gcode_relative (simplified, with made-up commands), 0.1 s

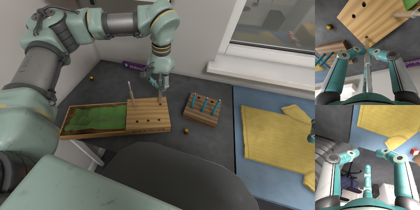R 347 -308 250, 0 0 -100, -17 -99 0, 44, tips 0 -30 147, 26 15 147, -26 15 147. L 480 148 166, 0 1 -100, -24 97 0, 7, tips 0 12 145, 11 -6 146, -10 -5 146. Base. Head 19 52. Camera 96 24 559, 58 21 -79, 33 -94 0

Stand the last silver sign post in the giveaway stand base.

T1 G91 G1 X0.0 Y0.0 Z0.0 A0.0 B0.0 C0.0 S43.9
T2 G91 G1 X-0.2 Y0.0 Z-2.3 A0.0 B0.0 C0.0 S0.0
